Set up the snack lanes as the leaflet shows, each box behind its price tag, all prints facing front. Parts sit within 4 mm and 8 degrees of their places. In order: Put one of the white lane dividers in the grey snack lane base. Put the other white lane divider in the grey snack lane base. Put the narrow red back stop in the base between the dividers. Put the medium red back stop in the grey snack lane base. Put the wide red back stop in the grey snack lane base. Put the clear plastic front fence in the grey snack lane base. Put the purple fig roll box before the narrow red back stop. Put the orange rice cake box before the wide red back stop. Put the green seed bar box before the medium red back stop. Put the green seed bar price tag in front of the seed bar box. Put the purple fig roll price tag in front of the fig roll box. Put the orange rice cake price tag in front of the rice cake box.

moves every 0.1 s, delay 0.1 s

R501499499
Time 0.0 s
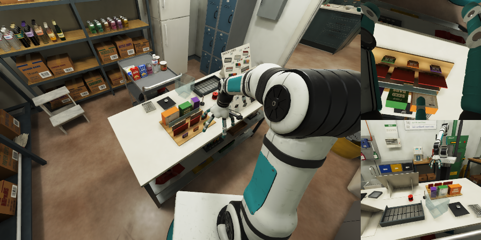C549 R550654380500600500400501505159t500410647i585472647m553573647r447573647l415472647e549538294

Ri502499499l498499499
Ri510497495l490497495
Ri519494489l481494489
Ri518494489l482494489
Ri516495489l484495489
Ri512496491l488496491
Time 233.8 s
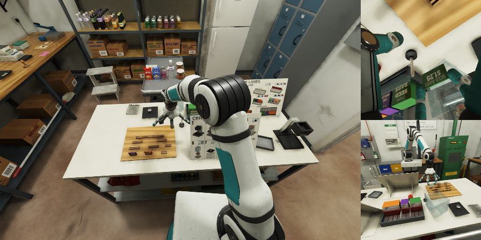C549 R487674405498598521491479597089t500448647i613463629m531542647r469542646l388464631e523555314

R545507529
R547511524502500500500r505499500
R548514519502500500500r506499500
R547520513502501500500
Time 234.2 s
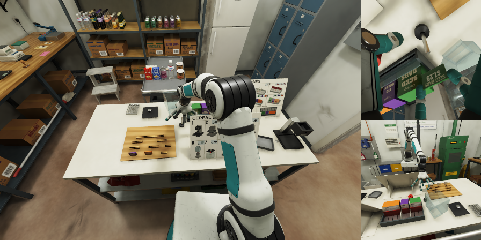C549 R509679418498597523492477597089t500448647i613463629m531542647r469542647l388464631e532560323

R544526508503501500500
R537533503
R528536501
R517534500501500500500
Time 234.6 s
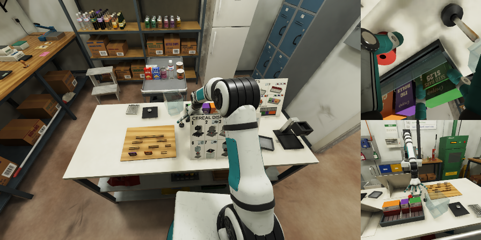C549 R523691421498597525492475597089t500448647i613463629m531542647r469542647l388464631e537563328

R508528499
R504519498
R502511498
R501504499m494499499
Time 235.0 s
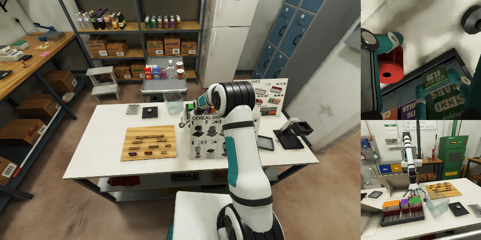C549 R527703421498597526492474596089t500448647i613463629m531542647r469542647l388464631e538570333

Rr507499499
hold
hold
R500499501m493500500
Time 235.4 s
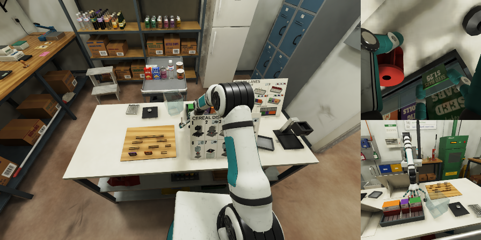C549 R527703421498597526492474596088t500448647i613463629m531542646r469542647l388464631e538571333

R499500503500501499500
R500501504
R500502504
R501502504
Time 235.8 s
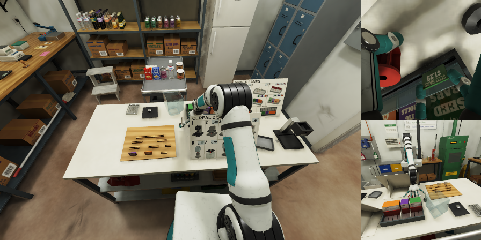C549 R526704423499597526493475596089t500448647i613463629m531543647r469542647l388464631e538573334

R501501503m493498500
R501501502r507500500
R501501501m493497499
R501501500
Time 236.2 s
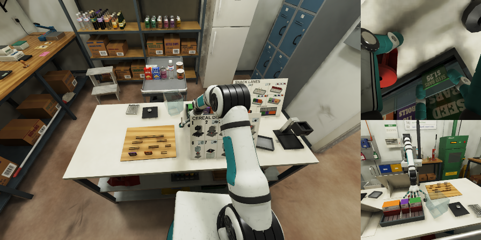C549 R526705425499597526493475596089t500448647i613463629m531543647r469542647l388464631e538574335

R501501500r507499499
Rm493498499
R500500499
hold
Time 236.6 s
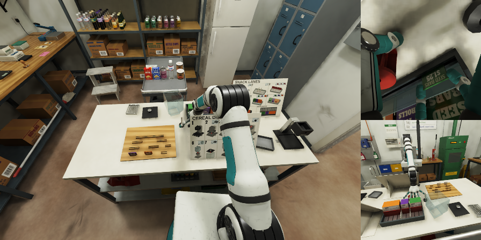C549 R526706425499597526493474596088t500448647i613463629m531542647r469543647l388464631e538575336

hold
R501500499
R501502500m493499499
R501503500r508498499
R501502500
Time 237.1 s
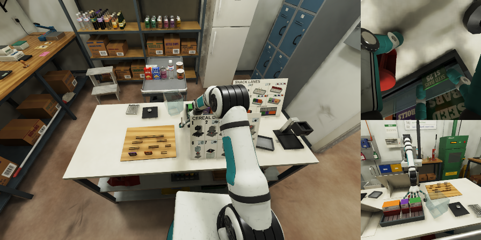C549 R526707425499597526493474596088t500448647i613463629m531542647r469543647l388464631e537576336

hold
hold
Rt500498500m494500499r507500499
Rt500495500m496504499r505503499
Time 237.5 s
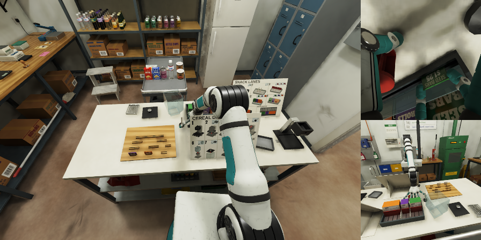C549 R526707425499597526493474596088t500448647i613463629m531542646r469542647l388464631e537576337

Rt500491500m499507500r502507500
Rt500491500m500510500r500509500
R501499500m501510500r499508500
Rm502509500r498508500
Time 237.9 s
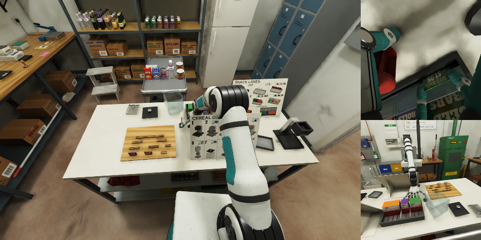C549 R526708425499597526493474596098t500441647i613463629m532546646r469546647l388464631e537576337

Rm503509499r498507499
Rm504509499r497507499
Rr496507499
Rm505508499
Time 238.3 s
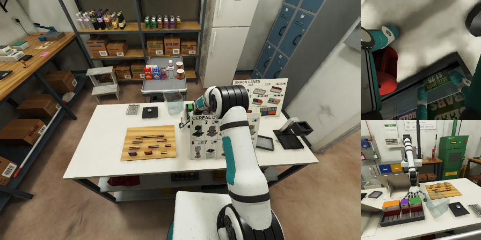C549 R526708425499597526493474596104t500439647i613463629m533549646r467549646l388464631e537576337

Rm505508499r496506499
R500498502r496506500
R501498500m505508500r495506500
R501498499m504508500
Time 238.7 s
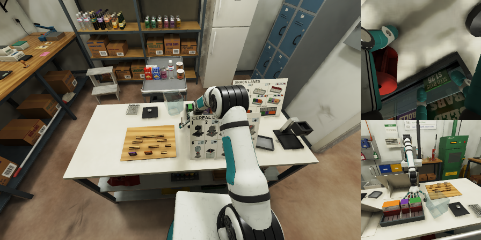C549 R526708425499597526493474596107t500439647i613463629m535550646r465551646l388464631e537575337

R501498498t500498500m504507500
R501496497
R501493497r499501499
R501489496t500500499m501502500r501497500
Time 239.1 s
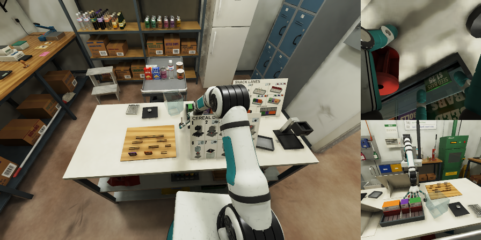C549 R526707424499597526493474596115t500437647i613463629m538554647r461555646l388464631e538575336

R501486495t500501500m500500499r502496501
R501490495m498496500r502496501
Rm498495500
Rm498495501
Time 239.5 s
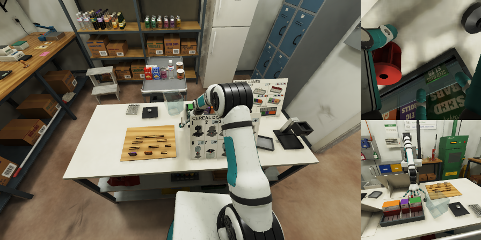C549 R526703422499597526493474596112t500438647i613463629m538554646r463551647l388464631e538571334

hold
R501498499t500499500
R501495499t500498500
R501490499t500504500i499501502m497496500r503496500l500500499
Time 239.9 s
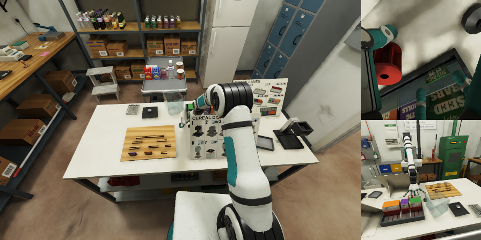C549 R526703422499597526493474596109t500438647i613463629m537550647r463551647l388464631e538571333

R499482499t500500499i500500501m500499500r500499500l499499499
R496474500t500502500m499499500r501499500
R488467500m501501500l496499496
R478464501i500500499l498499498
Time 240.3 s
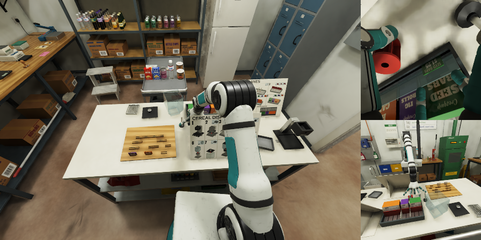C549 R525694422499597526493474596106t500438646i612464630m536549647r464549647l389464631e537565329

R465469499499499500500
R456476497i502499498l498499498
R451483494499500500500i504499496l499500499
R450489490499500501500i504499496
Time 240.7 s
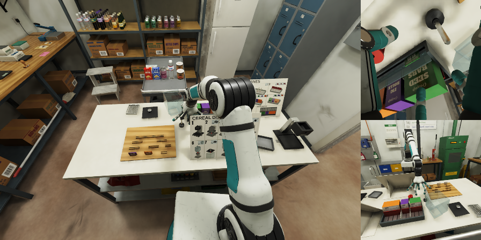C549 R508682422499597525492475597106t500439647i610464632m536549647r465549647l387463629e530562325

R450495486498500501500
R451498484i503499497
R451500481499499500500i502499498
R452501478
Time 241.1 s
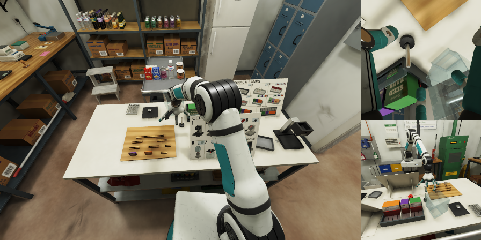C549 R489680417499597523493477597106t500439647i611464631m536549647r465549647l387463629e523563323

R454504475499500501500i503499497
R455505473499500501500i502499498
R457505471
R458506469499499500500
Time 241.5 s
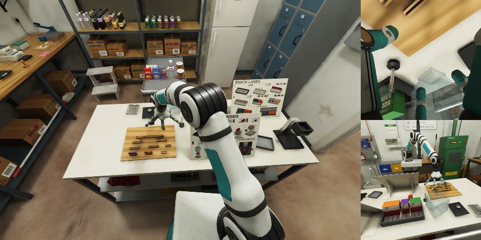C549 R468682406499598522492478597106t500439647i612464630m536549647r465549647l387463629e513565320

R460507466498499500500
R462507465
R464507463499500501500
R466508460498500501500
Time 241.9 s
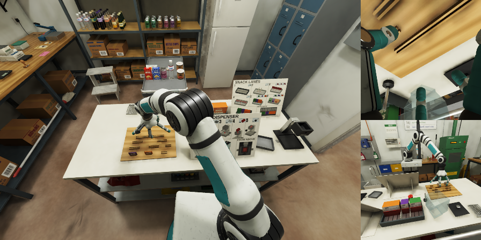C549 R450686392499598520491480598106t500439647i613463629m536549647r465549647l387463629e504566315

R468509458
R470509457
R472509456499499500500
R475509455498499500500
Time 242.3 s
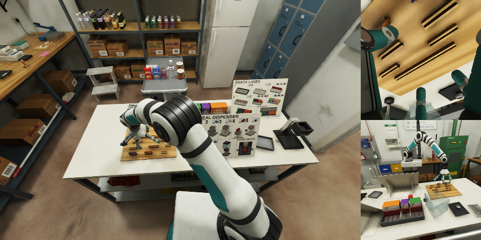C549 R435690374499598519492481598106t500439647i613463629m536549647r465549647l387463629e497566308

R480510456
R484510458499500501500
R489510465
R494510474499500500500
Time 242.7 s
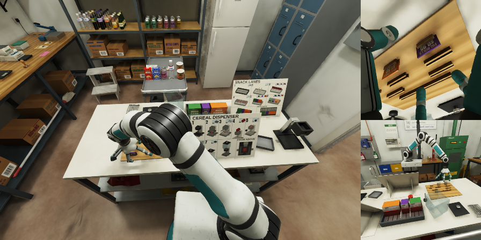C549 R426695355499599517491483598106t500439647i613463629m536549647r465549647l387463629e491566301

R498509485
R500507494
R501504498499500501500
hold
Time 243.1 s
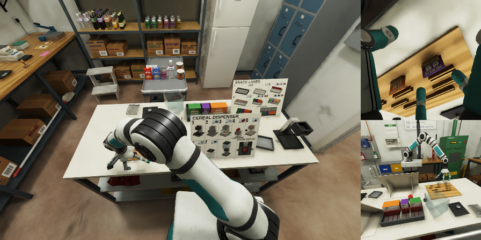C549 R424699348499599516491484598106t500439647i613463629m536549647r465549647l387463629e489567299

hold
R501501500
R501504501
R501509501
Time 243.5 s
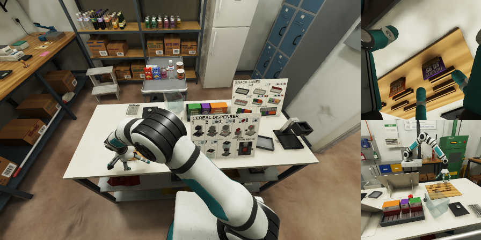C549 R424700348498599515491485598106t500439647i613463629m536549647r465549647l387463629e488568299

R501513500
R501511499
R500506499
hold
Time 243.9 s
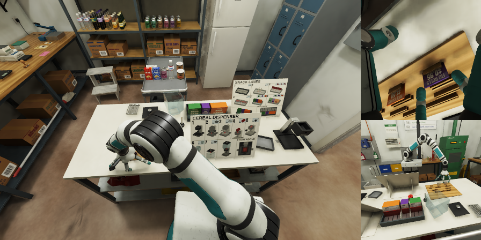C549 R424705348498599515491485598106t500439647i613463629m536549647r465549647l387463629e487571300

R501500499
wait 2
Rt500503500m498498500r501497500
Rt500505500m497497500r502496500
hold
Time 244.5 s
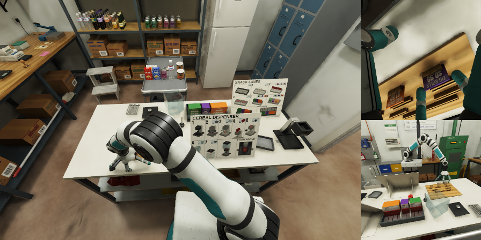C549 R424706348498599515491485598105t500440647i613463629m536549647r465549647l387463629e487571301

Rt500505500m497496500r503496500
Rt500505500m497496500r503496500
Rm497496500
Ri499501501m499498499r501499499l502500502
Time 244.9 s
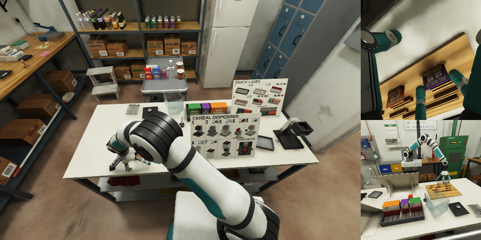C549 R424706348498599515491485598093t500447647i613463629m532544647r468544647l387463629e487571301

Ri498501502l504501503
Ri500500499m499499500r502499500l500500499
Ri502499498m498499500r502499500l499500499
Ri503499497
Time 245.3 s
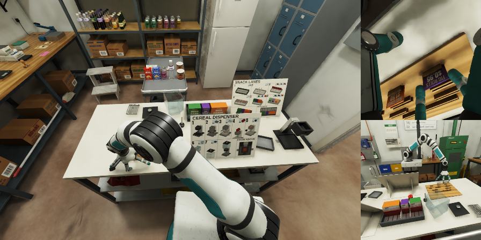C549 R424706348498599515491485598091t500448647i610464632m532543646r468543646l390464632e487571301

Rm498498500r502499500
Rm497498500r503499500
R501497500
R501493500
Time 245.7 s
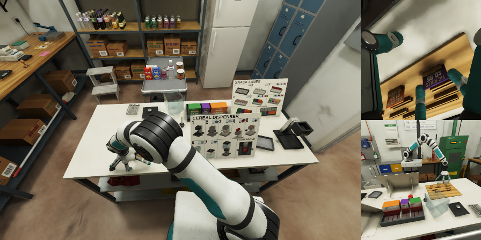C549 R424706348498599515491485598090t500448647i611464631m532542647r468542647l388464629e487571301

R501485501m497499500r503499500
R501476501
R501467504
R502459510m496499500r504499500
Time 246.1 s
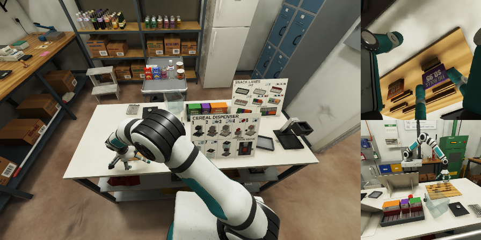C549 R424700349498599515491484598089t500448647i611464631m532542647r468542647l388464629e489568300

R504455518
R506455527501500500500
R509460535
R511465540m496500499r504500499
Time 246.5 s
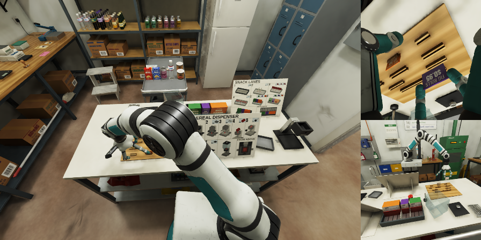C549 R425679359498599516491484598089t500448647i611464631m531542647r469542647l388464629e497560300

R515470543
R518473544501500500500
R522477545502500500500
R525479544m495500500r505500500
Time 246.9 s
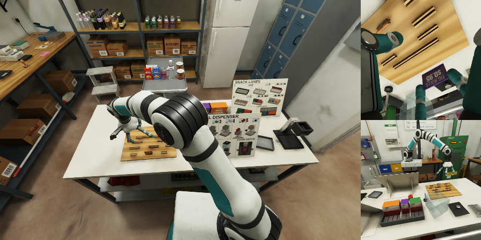C549 R431668376498599516491483598089t500448647i611464631m531542646r469542646l388464629e501560305

R528482543501501500500
R530484542502501500500
R534486540
R537487538
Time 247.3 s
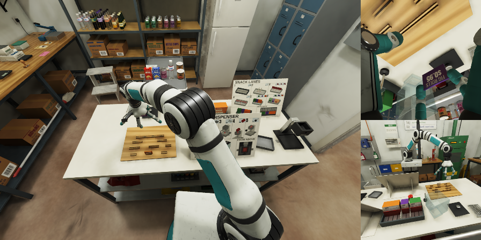C549 R442660396498598518492482598090t500448647i611464631m531543647r469543647l388464629e506562312

R540489536502500500500r505498500
R543491534
R545492531m495498499r505498499
R547494528501500500500
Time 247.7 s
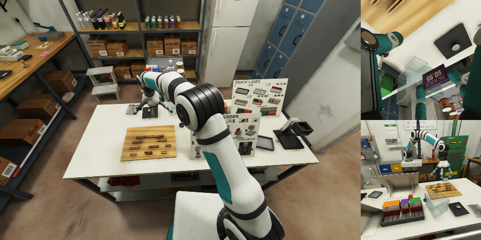C549 R461656414498598520492480598089t500448647i611464631m531543647r469542647l388464629e515563319

R549495524502501500500m494498499r505499499
R551496521
R552498517502500500500
R553502513
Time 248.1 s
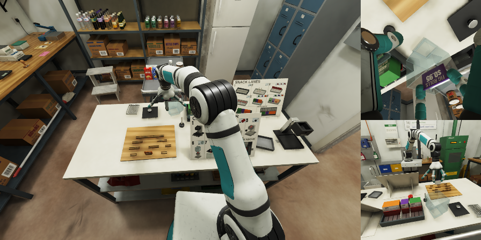C549 R483654425498598521492478597089t500448647i611464631m531542646r469542646l388464629e524562322

R554504510r506499500
R555505507501501500500m494499500
R555508503
R554512499501500500500
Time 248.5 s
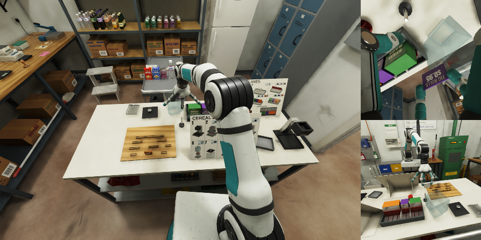C549 R503656430497597523492477597089t500448647i611464631m531542646r469542647l388464629e531560323

R552516496502500500500
R551520494
R548526491
R544532490
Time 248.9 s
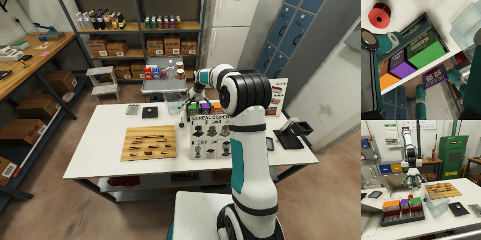C549 R528665429497597524493475597089t500448647i611464631m531542647r469542647l388464629e542558323

R538537489501501500500
R532542489r507499499
R525544490m493499499
R518546492501500499500
